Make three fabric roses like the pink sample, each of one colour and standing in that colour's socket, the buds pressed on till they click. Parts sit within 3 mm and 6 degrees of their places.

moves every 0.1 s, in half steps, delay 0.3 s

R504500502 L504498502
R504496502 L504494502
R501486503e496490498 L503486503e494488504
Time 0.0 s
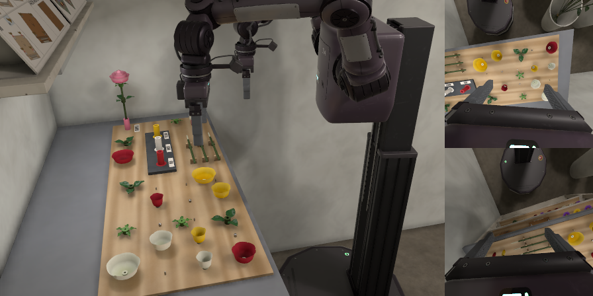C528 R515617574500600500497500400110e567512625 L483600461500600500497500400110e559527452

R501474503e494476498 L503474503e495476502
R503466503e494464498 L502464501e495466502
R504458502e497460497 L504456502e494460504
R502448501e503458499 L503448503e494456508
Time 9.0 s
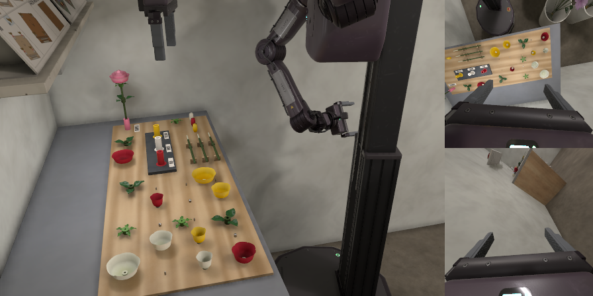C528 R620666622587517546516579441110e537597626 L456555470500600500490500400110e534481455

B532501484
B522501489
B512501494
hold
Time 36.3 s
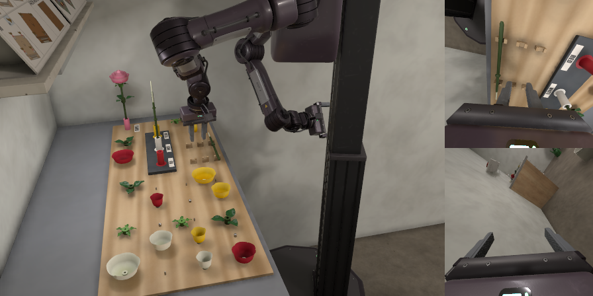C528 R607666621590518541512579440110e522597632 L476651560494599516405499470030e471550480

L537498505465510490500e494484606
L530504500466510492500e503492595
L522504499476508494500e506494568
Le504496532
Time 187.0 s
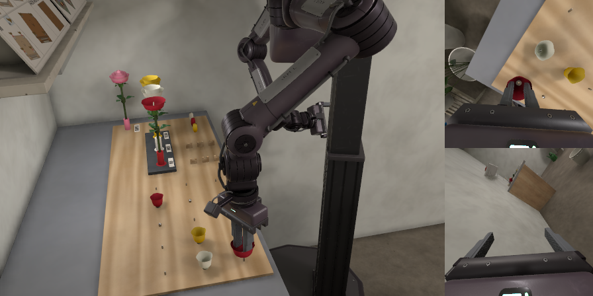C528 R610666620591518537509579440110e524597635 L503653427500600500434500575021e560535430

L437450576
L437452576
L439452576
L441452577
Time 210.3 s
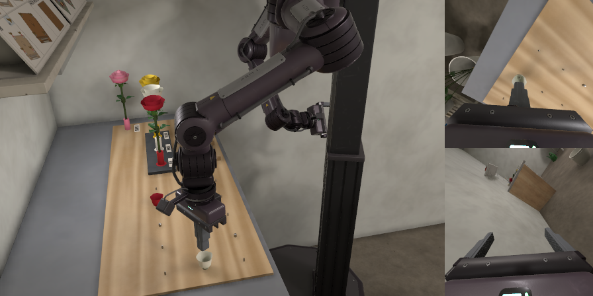C528 R610666620591518537509579440110e524597635 L484652419500600500434500575000e545541427

L502520501499500502510e477492499
L504510502499500502509
hold
hold
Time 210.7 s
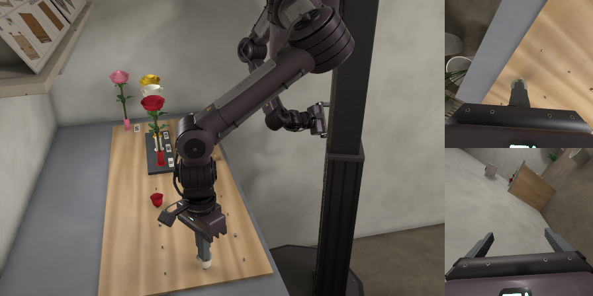C528 R609666620591518537509579440110e524597635 L484658419500600500434500575000e540540427

hold
hold
hold
hold
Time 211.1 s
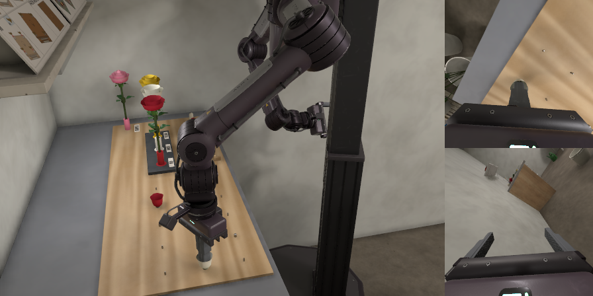C528 R610666620591518537509579440110e525597635 L484659419500600500434500575004e540540427

hold
L501498503
hold
L501498503
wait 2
L501486503
L499472506
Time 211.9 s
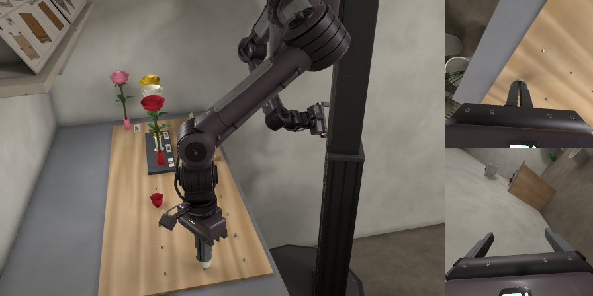C528 R610666620591518537509579440110e525597635 L484659419500600500434500575005e540540427

L496464520
L492462538
L484454563
L478448582
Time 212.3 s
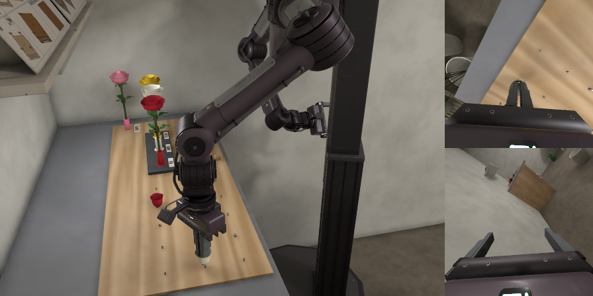C528 R610666620591518537509579440110e525597635 L483654421500600500434500575005e543540427

L475444589e489506500
L474444591e478506500
L473444593e468502499
L475446594e456502501
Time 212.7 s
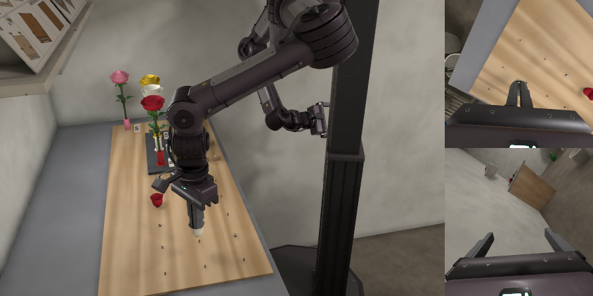C528 R610666621591518537509579440110e524597635 L477642439499600500434500575005e543540427

L473448593
L473448595
L473446595
L475446594
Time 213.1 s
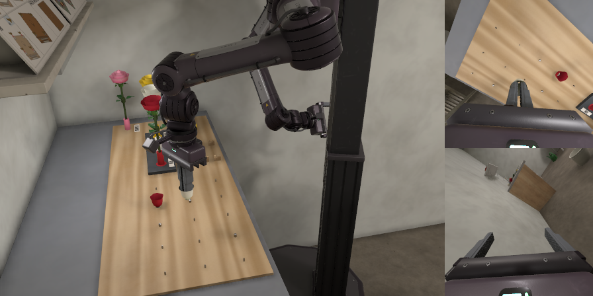C528 R610666620591518537509579440110e524598635 L471631457499600499434500575005e535540427

L478452586
L480458578
Re502500501 L478458578e425470527
L477454584e418456539
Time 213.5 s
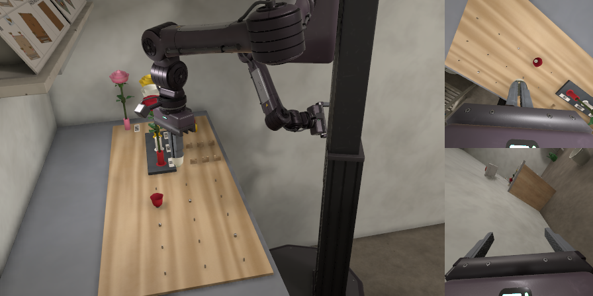C528 R609666621591518537509579440110e524598635 L464619479499600499434500575005e519537430

L473450593e414448548
L476452598e417440558
L474450597e425426568
L473452595e437420576
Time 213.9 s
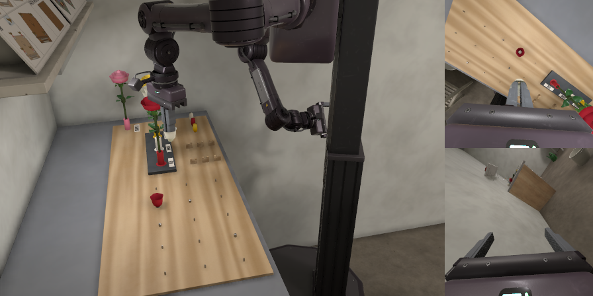C528 R609666620591518537509579440110e525598635 L458609498500600499434500575005e501529437

L475454596e446428581
L474454597e452436588
L473458599e456452588
L472462601e459466591
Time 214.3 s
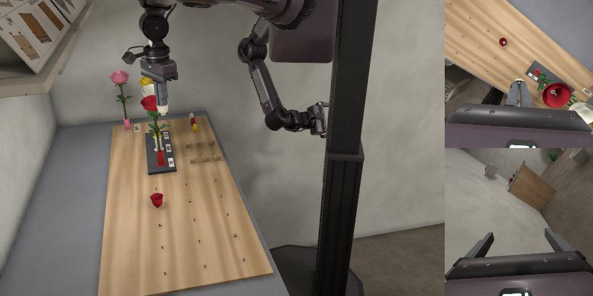C528 R610666621591518537509579440110e525598635 L452599519500600499434500575005e486512454

L472470601e467464597
L471476603e474468602
L472486601502500501500e475486600
L476504592e476504592
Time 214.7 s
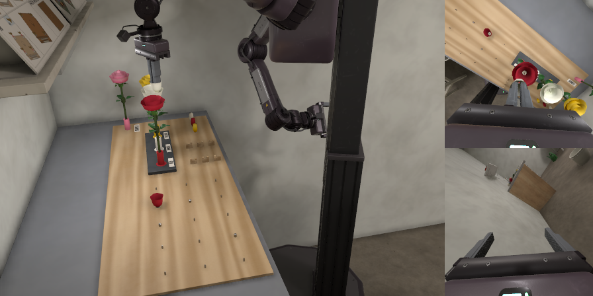C528 R609666621591518537509579440110e525598635 L446592538500600499434501575005e478502474

L479518574
L488530543
L495536517
L500534500
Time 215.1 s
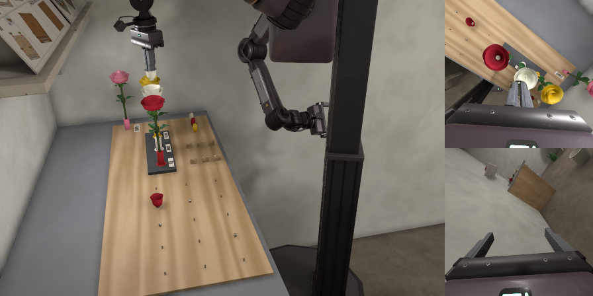C528 R610666621591518537509579439110e525598635 L439593558500600499434500575005e473502494

L502524496
hold
L503500499
hold
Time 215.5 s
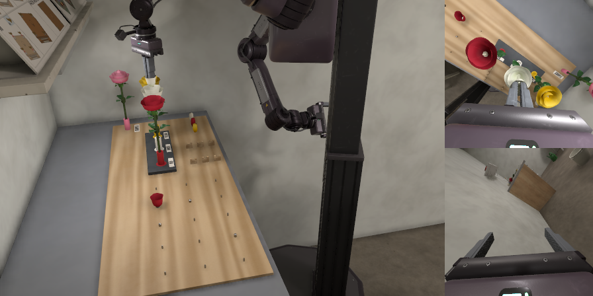C528 R610666621591518537509579440110e525598635 L438600560500600500434500575005e470506497

hold
hold
hold
L502500494
hold
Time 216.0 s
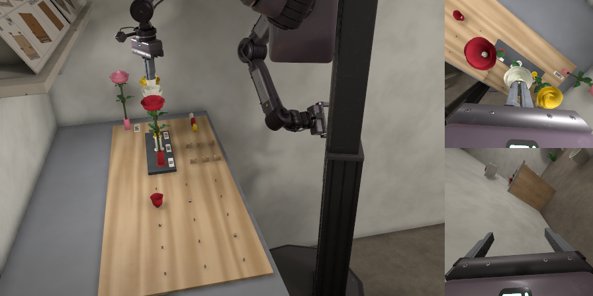C528 R610666621591518537509579439110e525598635 L438600560500600500434500575005e470506497

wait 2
L503500499
L503504499
L503508499
L503508499
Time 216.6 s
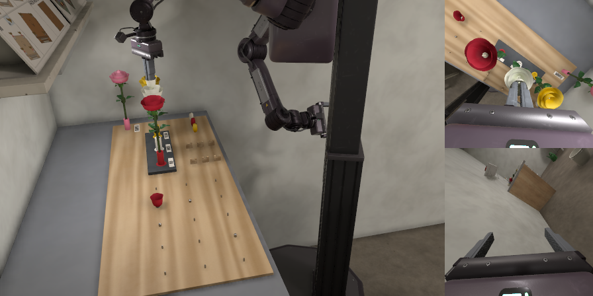C528 R610666621591518537509579439110e525598635 L438600560500600500434500575005e470506496

L501508498
L503508499
L503510499
L503510499
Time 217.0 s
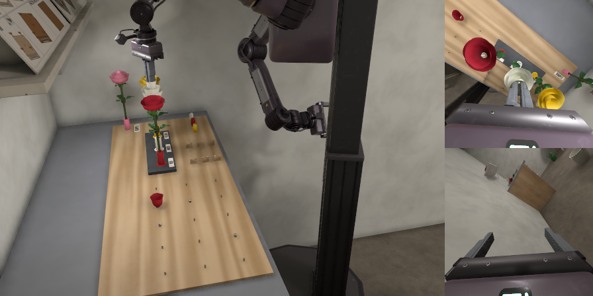C528 R610666621591518537509579439110e525598635 L438602560500600500434500575005e470507497

L503508499
L501508498
L501506498
hold
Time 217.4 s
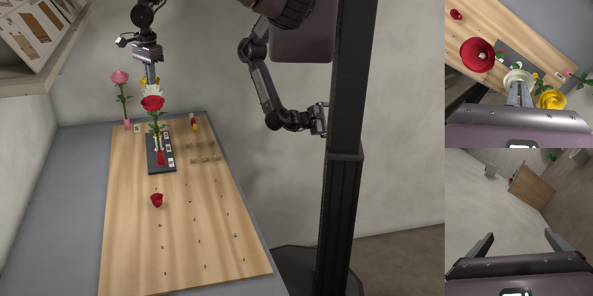C528 R610666621591518537509579439110e525598635 L438605560500600500434500575005e469508497

hold
L503498499500500500495
hold
hold
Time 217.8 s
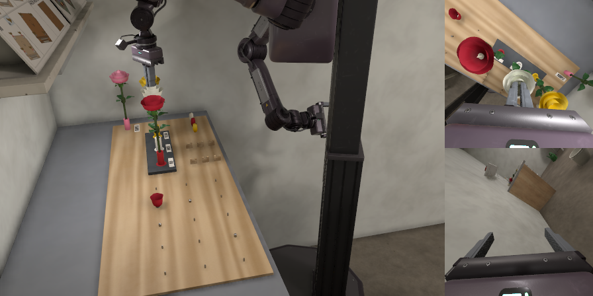C528 R610666621591518537509579439110e525598635 L438606560500600500434500575005e469509497

hold
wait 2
L503498499
L503488499
L503474497
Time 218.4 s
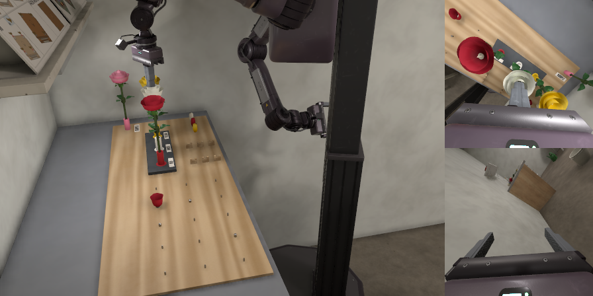C528 R610666621591518537509579439110e525598635 L438606560500600500434500575000e469509497

L504468491
L505470483
L508476456e513480464
L509480428
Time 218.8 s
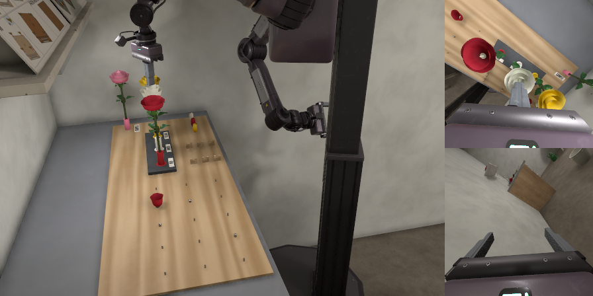C528 R610666621591518537509579439110e525598635 L438601559500600500434500575000e470506496

L513484408
L513490397
L514502395
L513512397
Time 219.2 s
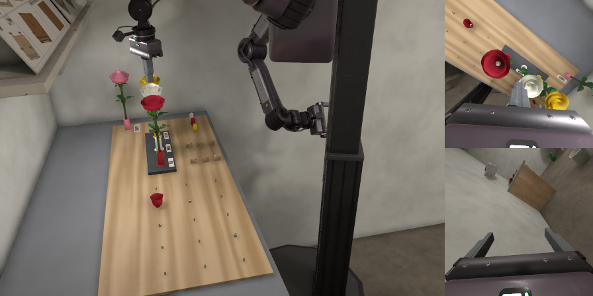C528 R610666621591518537509579439110e525598635 L440597543499600500434499575000e474503483

L514526401e532516429
L514540406e532520435
L513552414e525534441
L511560418e522552442
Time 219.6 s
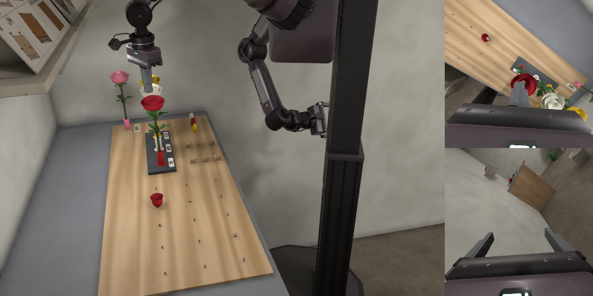C528 R610666620591518537509579440110e525598635 L443600523500600500434500575000e482506464

L511568422e520566448
L510572426e523566451
L510576430e524562458
L510578435e526560463
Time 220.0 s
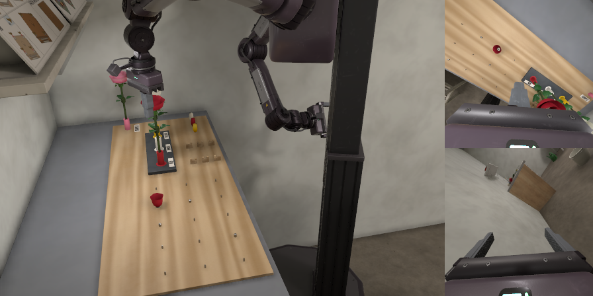C528 R610666620591518537509579440110e525598635 L445615502500600500434500575000e488516450

L510576441e526556470
L508572445e519548480
L508570451e515542485
L508570456e508532492
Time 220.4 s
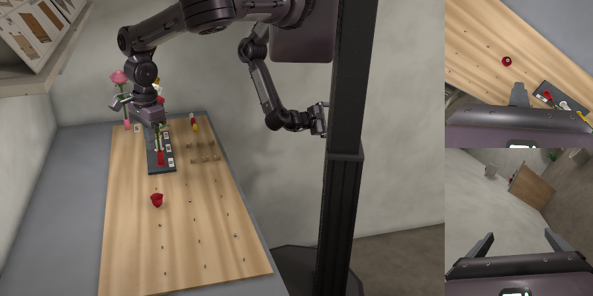C528 R610666620591518537509579440110e525598636 L447630489500600500434500575000e494530442

L507560468e500520500
L503546484e496514505
L502526494
hold
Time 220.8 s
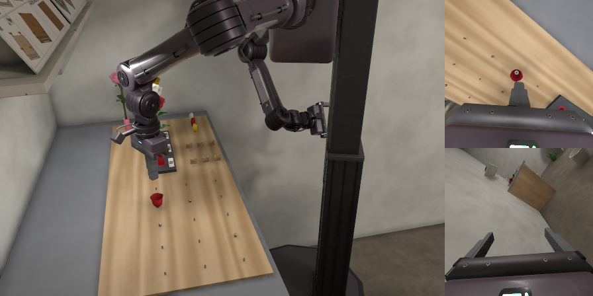C528 R610666620591518537509579440110e525598635 L448646480500600500434500575000e497537440

hold
hold
hold
hold
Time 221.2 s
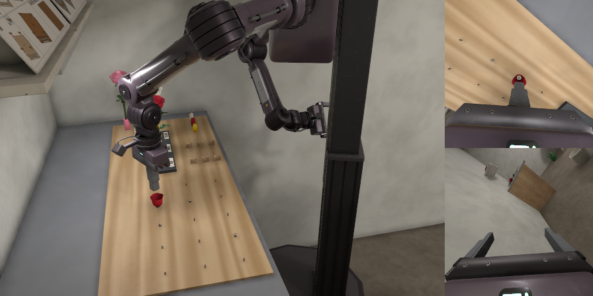C528 R610666621591518537509579440110e525598635 L448649479500600500434500575000e496538440

L501498503
L502498505
L502498505
hold
hold
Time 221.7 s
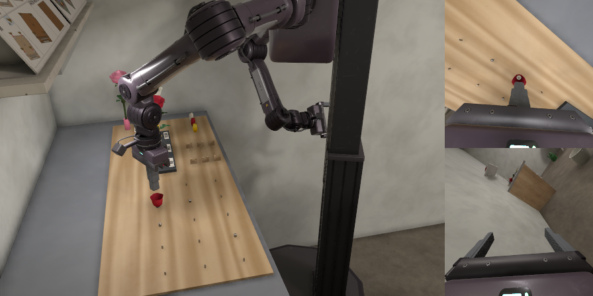C528 R610666620591518537509579440110e525598635 L448649479500600500434500575000e496538440

L504510502
L504524502
L504528502
L504526502
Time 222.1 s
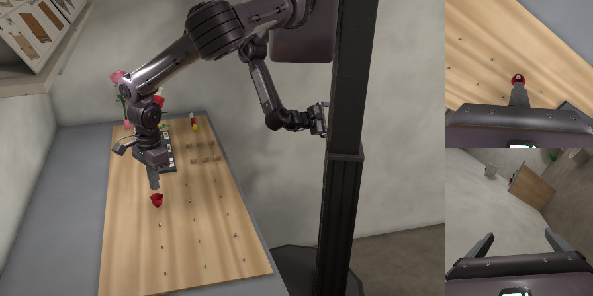C528 R610666620591518537509579440110e525598635 L448650479500600500434500575000e495538441

L502524501
L504522502500500500510e496518505
L504512502500500500509
hold
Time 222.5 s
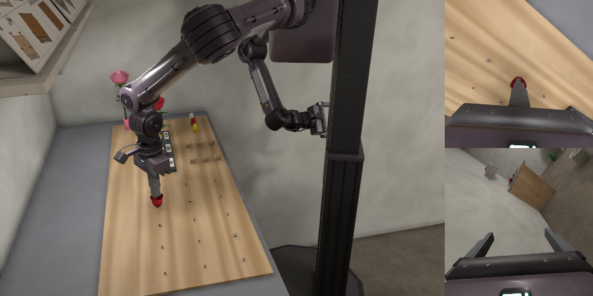C528 R610666620591518537509579440110e525598635 L448657479500600500434500575000e493540442

hold
hold
hold
hold
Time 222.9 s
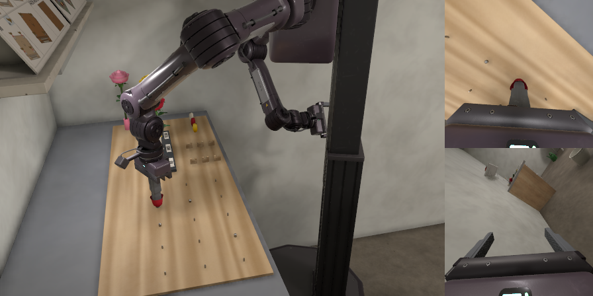C528 R610666620591518537509579440110e525598636 L448659479500600500434500575004e493542442

hold
L502484501
L501470503
L502456510
L502442520
L500426535
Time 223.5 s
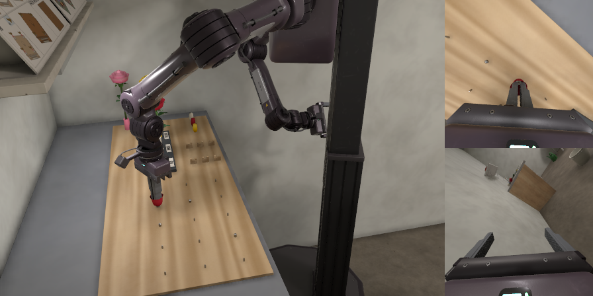C528 R609666620591518537509579440110e525598636 L448656479500600500434500575005e494541442

L499416549
L497414558
L498414562e477474518
L499414565e469470526
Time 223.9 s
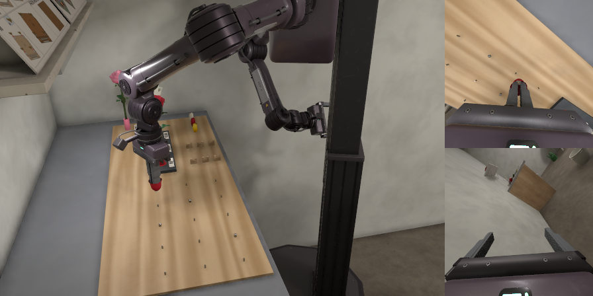C528 R610666620591518537509579440110e525598635 L448643485500600500434500575005e496538441

L498416566e465464531
L498418566500500500500e464448539
L499420569e466432544
L498420571e469426552
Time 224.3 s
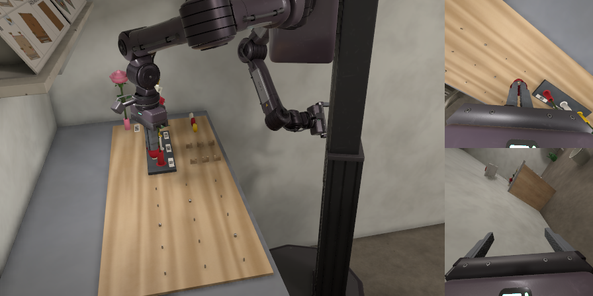C528 R609666621591518537509579440110e525597635 L447622500500600500434500575005e490531445

L497420573e472428555
L497426573e476430562
L498434575e480430568
L499456574e482446568
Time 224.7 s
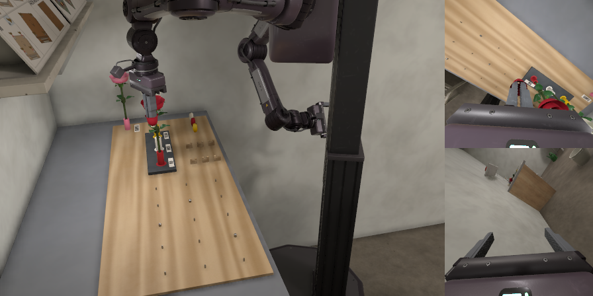C528 R610666620591518537509579440110e525598635 L445606513499600500434500575005e484516455

L496478570e478470562
L499504549e479494545
L500520526
L501526509
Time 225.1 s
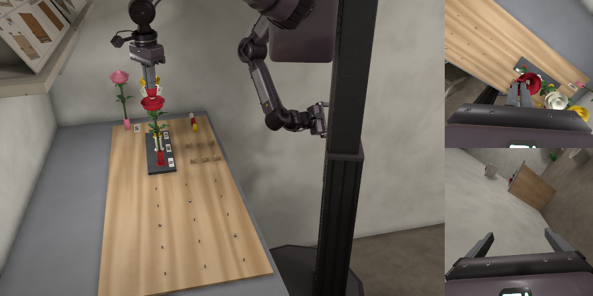C528 R610666621591518537509579440110e525598635 L444595529500600500434500575005e479504469

L502524501
L503514497
hold
hold
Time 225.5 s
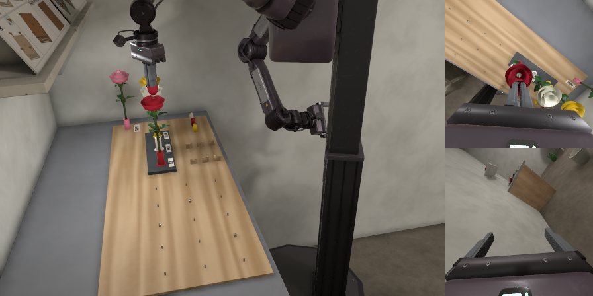C528 R609666621591518537509579440110e525598635 L444600535500600500434500575005e477506473

hold
L500500500
L496502498
L497506497
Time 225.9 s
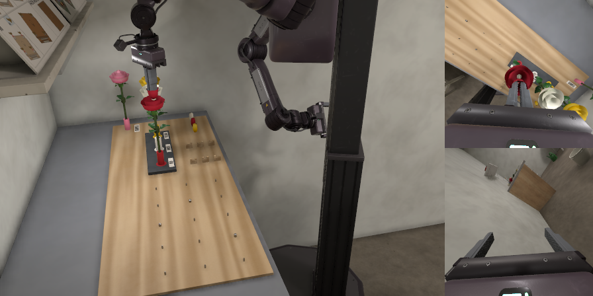C528 R610666621591518537509579440110e525598635 L444600535500600500434500575005e477506472

L499508497
L502510501
L502510501
L504508502
